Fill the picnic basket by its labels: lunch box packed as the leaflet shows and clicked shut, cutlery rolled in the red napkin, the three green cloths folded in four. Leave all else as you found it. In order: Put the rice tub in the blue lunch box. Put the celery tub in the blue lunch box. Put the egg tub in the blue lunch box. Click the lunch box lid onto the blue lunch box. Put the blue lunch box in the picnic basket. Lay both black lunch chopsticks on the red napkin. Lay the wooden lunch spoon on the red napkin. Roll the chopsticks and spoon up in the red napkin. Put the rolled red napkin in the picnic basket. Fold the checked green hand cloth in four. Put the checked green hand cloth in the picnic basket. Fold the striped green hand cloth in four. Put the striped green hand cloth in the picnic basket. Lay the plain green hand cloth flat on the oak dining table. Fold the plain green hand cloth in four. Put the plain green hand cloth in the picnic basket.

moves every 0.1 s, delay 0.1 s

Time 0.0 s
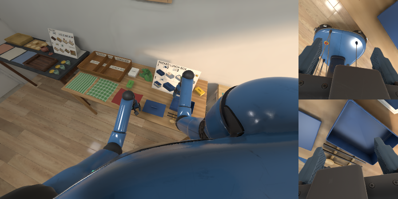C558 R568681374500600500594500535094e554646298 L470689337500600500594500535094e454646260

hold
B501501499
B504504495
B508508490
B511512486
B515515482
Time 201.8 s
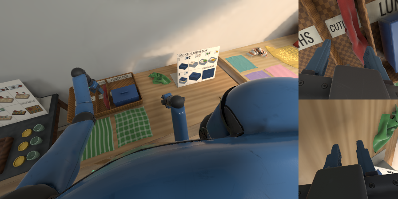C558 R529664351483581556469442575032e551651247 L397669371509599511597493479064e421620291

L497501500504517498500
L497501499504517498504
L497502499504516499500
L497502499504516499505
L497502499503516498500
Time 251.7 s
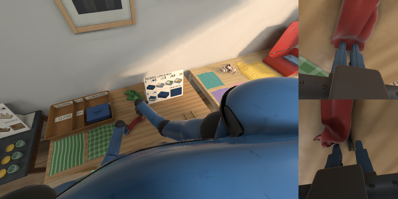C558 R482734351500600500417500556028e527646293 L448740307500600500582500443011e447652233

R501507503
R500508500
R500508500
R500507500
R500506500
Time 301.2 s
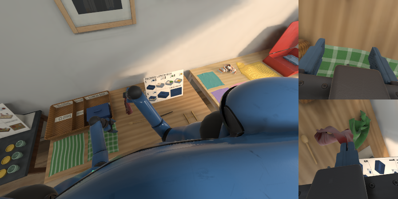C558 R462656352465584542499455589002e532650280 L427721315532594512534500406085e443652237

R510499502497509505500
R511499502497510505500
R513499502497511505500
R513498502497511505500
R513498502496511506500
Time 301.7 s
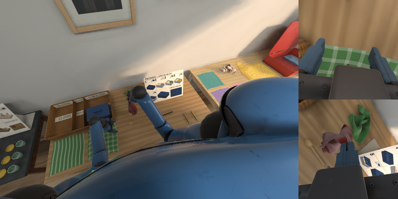C558 R469655353464583544521462590002e536651278 L427721315532594512534500406085e443652237

R514499502496512506500
R515499502496512506500
R515498502496512506500
R514498502496512506500
R514499502496512506500
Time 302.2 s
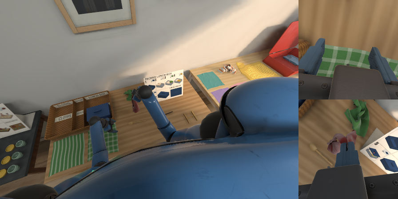C558 R476655354465582545543471586002e539651276 L427721315532594512534500406085e443652237

R514499502496511506500
R513498502496511506500
R512499502497511506500
R512499502497510505500
R512499502497509504500
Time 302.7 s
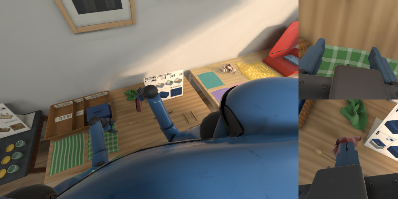C558 R485654355465581547565485574002e542652274 L427721315532594512534500406085e443652237

R510499502497509504500
R509499501498508504500
R508499501498506504500
R507499501498505503500
hold
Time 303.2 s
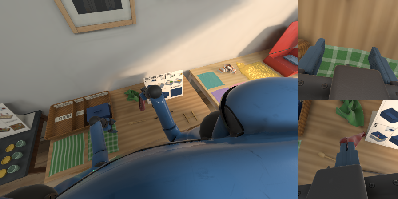C558 R490654356466581548576494565002e544652272 L427721315532594512534500406085e443652237

R502500500500501500500
R501500500500501500500
hold
hold
hold
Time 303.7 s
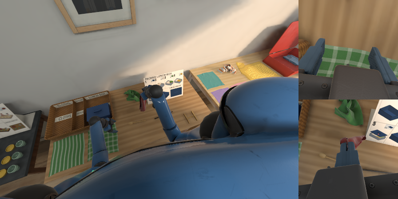C558 R491654356466581548578495563002e544652272 L427721315532594512534500406085e443652237

hold
hold
hold
hold
hold
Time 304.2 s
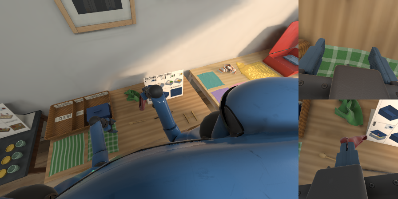C558 R491654356466581548578495563002e544652272 L427721315532594512534500406085e443652237

hold
hold
hold
hold
hold
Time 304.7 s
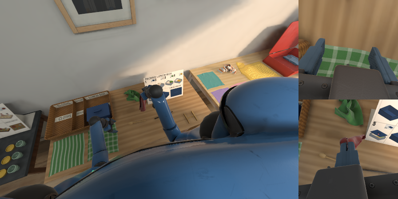C558 R491654356466581548578495563002e544652272 L427721315532594512534500406085e443652237

hold
hold
hold
hold
hold
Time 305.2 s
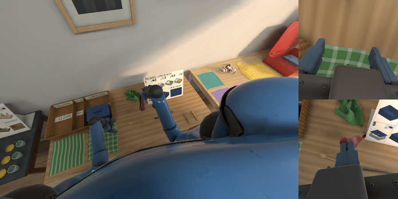C558 R491654356466581548578495563002e544652272 L427721315532594512534500406085e443652237

hold
hold
hold
hold
hold
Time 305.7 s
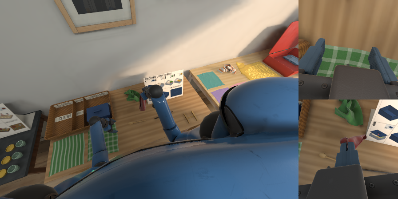C558 R491654356466581548578495563002e544652272 L427721315532594512534500406085e443652237

hold
hold
hold
hold
hold
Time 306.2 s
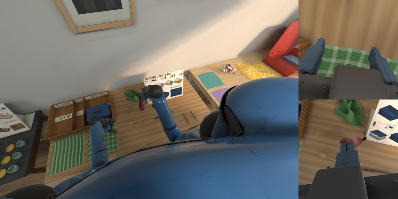C558 R491654356466581548578495563002e544652272 L427721315532594512534500406085e443652237

hold
hold
hold
hold
hold
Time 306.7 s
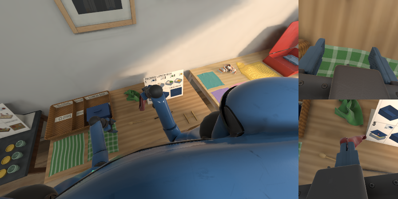C558 R491654356466581548578495563002e544652272 L427721315532594512534500406085e443652237

hold
hold
hold
hold
hold
